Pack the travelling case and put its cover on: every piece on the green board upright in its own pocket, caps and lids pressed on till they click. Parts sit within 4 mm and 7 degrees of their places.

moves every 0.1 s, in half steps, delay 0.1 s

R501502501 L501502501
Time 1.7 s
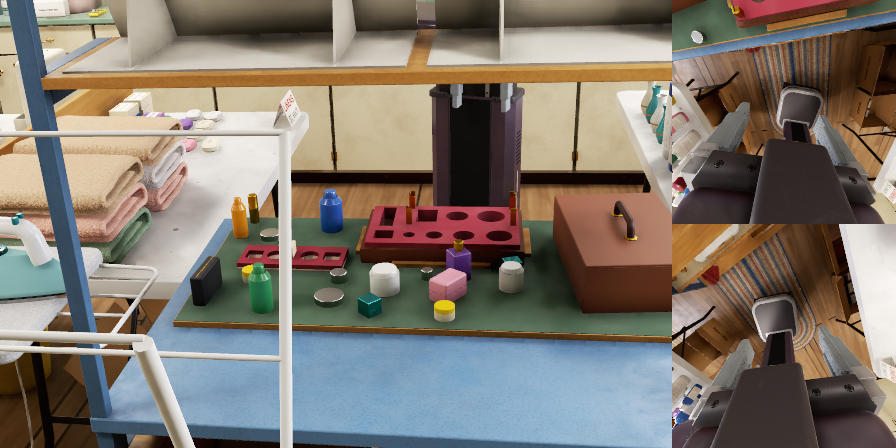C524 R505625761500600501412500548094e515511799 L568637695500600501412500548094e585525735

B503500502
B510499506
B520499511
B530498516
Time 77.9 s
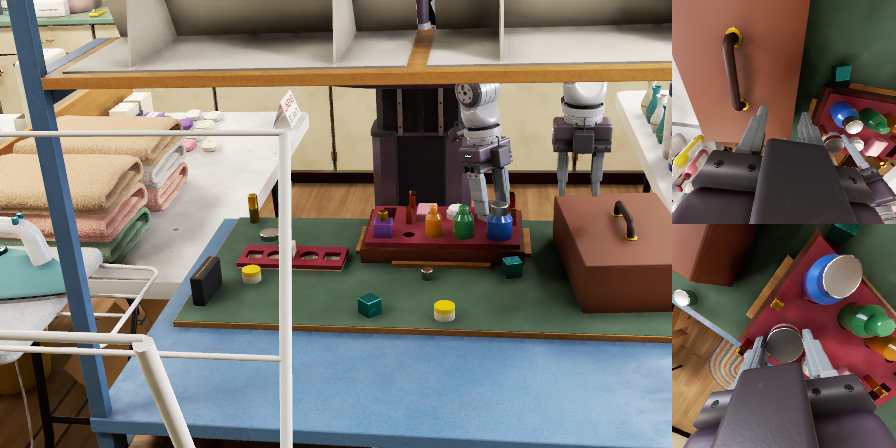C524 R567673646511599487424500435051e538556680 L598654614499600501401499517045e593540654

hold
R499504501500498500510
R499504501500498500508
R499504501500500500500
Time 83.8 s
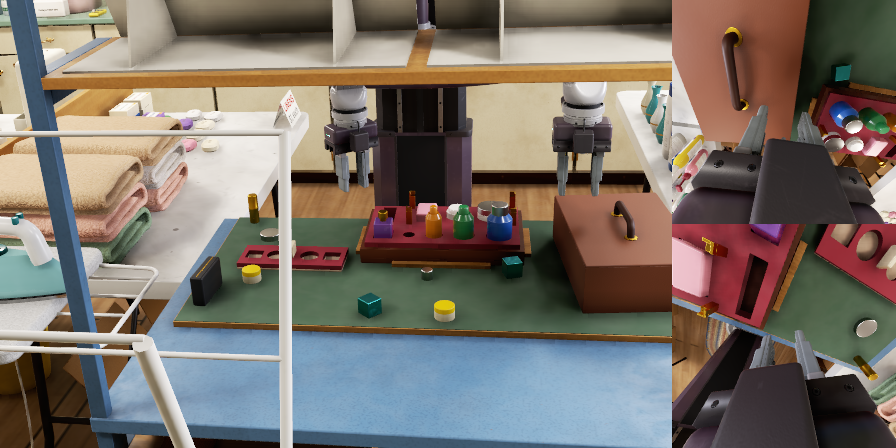C524 R495665666500600500409500459032e492539674 L598654614499600501401499517045e593540654

R400500523500512500500e416500533
R399500524501512501500
R398500523500512503500
R398500523500512503500
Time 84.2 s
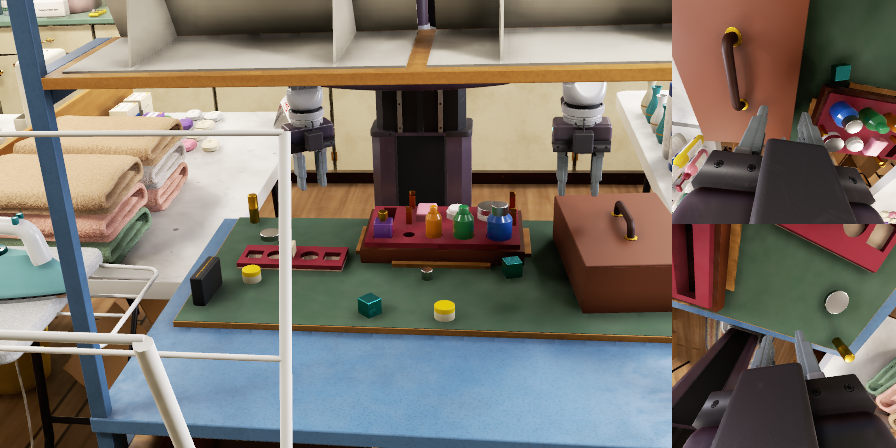C524 R474666673501600500406501467032e473539680 L598654614499600501401499517045e593540654

R400500523501510501500
R410502522501510501500
R423502518500508503500
R442504511500506503500
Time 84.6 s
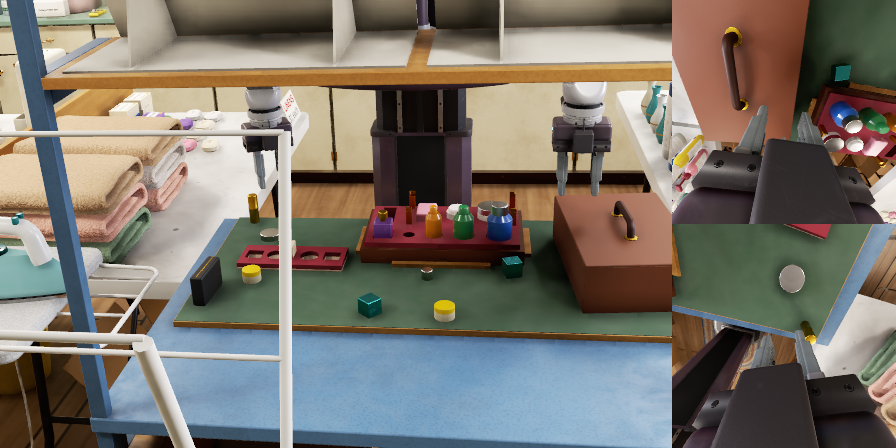C524 R455666678501600500403501474032e457540684 L598654614499600501401499517045e593540654

R462506506
R480504502501502501500
R492500500
hold
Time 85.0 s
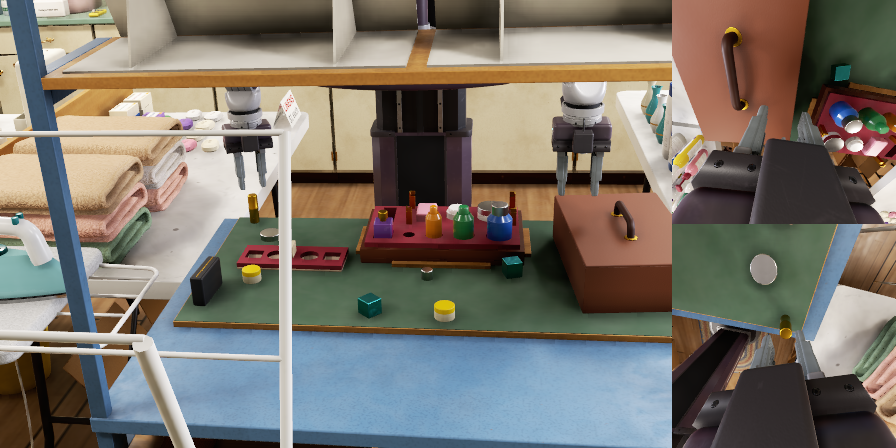C524 R448667679501600500403501477032e453540685 L598654614499600501401499517045e593540654

hold
R500518500
R499534499
R500544500
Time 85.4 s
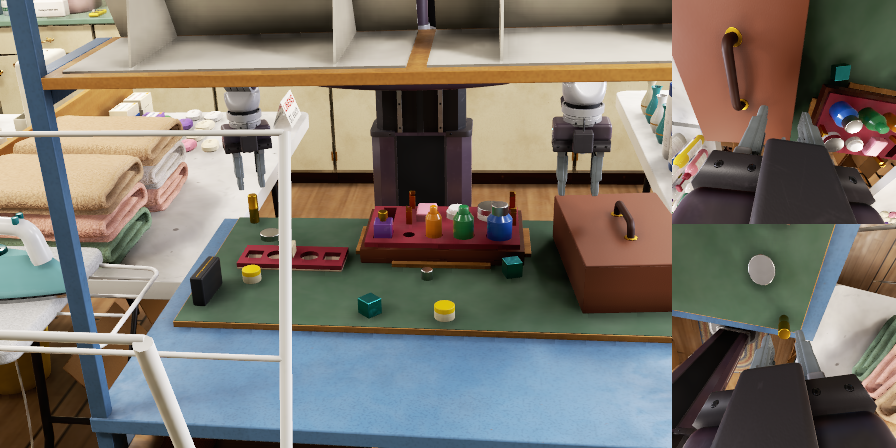C524 R448669679500600501403501477032e453544685 L598654614499600501402499517045e593540654

R501546501
R501538501
R500524500
R499512501
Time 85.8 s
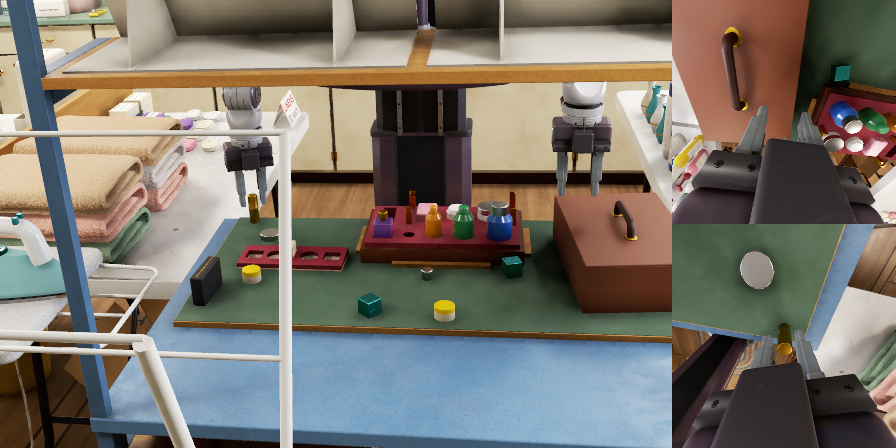C524 R448677679500600501403501477032e453552685 L598654614499600501401499517045e593540654

hold
hold
hold
R500500500500500500481
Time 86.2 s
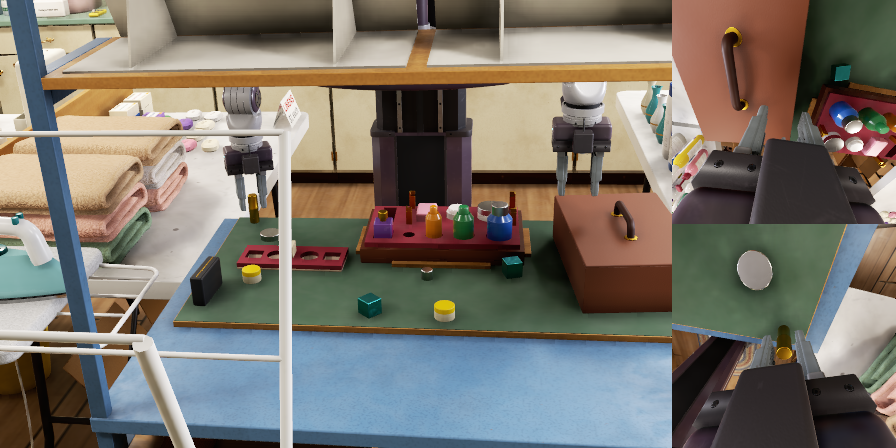C524 R448678679500600501403500477032e453552685 L598654614499600501401499517045e593540654

hold
R501502501
hold
R503496500
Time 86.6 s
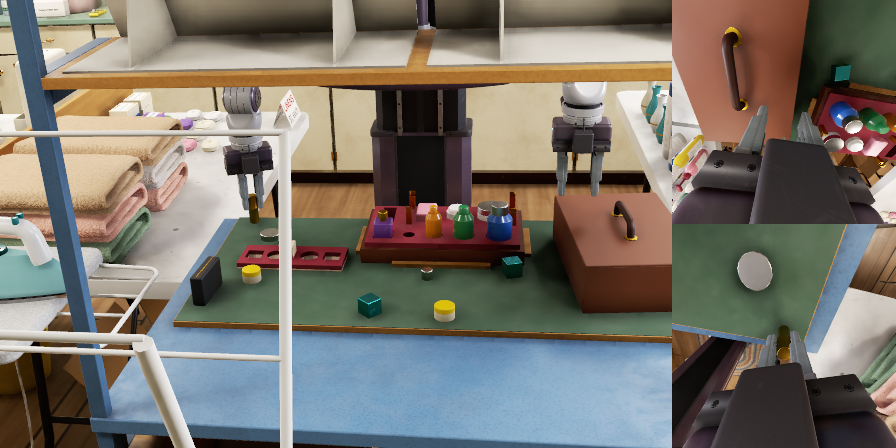C524 R448678679500600501403500477020e453552685 L598654614499600501401499517045e593540654

R507484499499498501500
R520474489499492501490
R544470477500486500500
R565472463501480499500
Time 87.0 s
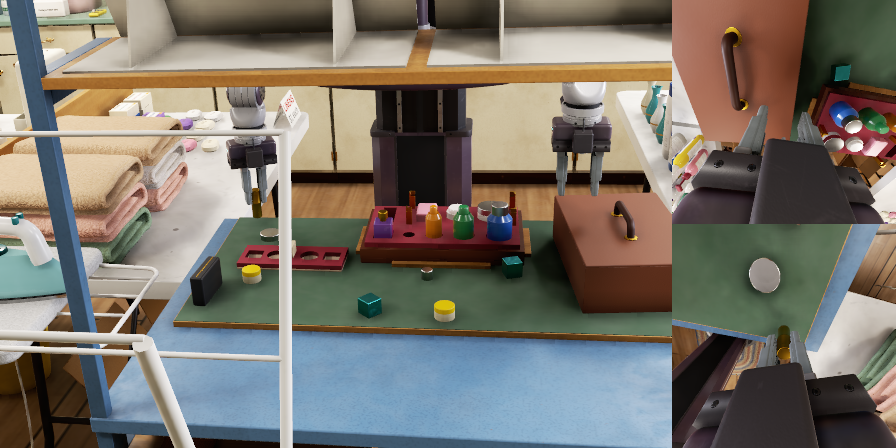C524 R453673676499600500404500471019e459547684 L598653614499600501401499517045e593540654

R579472452500474500500
R589474451499472499500
R592474451500472497500
R587476453500472497500
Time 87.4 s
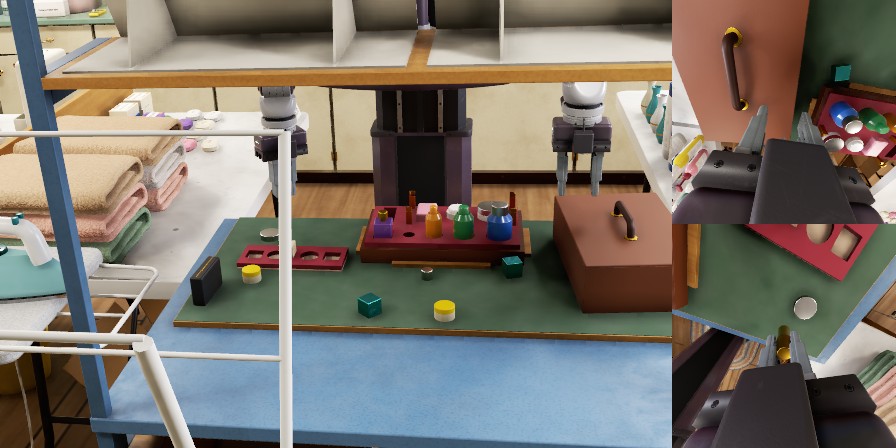C524 R470666664499600501412499453019e474540674 L598654614499600501401499517045e593540654

R583480457499472499500
R580480460499474499500
R585478458500474497500
R587474453500472497500
